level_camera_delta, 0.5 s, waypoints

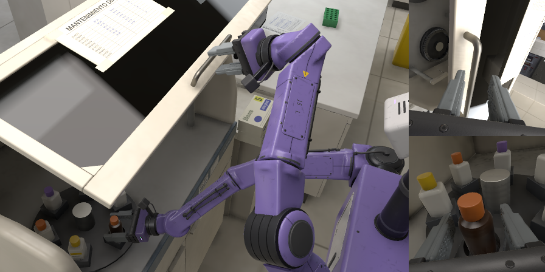R -239 1055 663, -96 26 7, 8 0 100, 66. L 55 470 724, -70 49 52, -44 -87 22, 35. Camera 1132, 3 70 72, 100 -5 0

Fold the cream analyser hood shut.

R661497568501500501500 L501500500
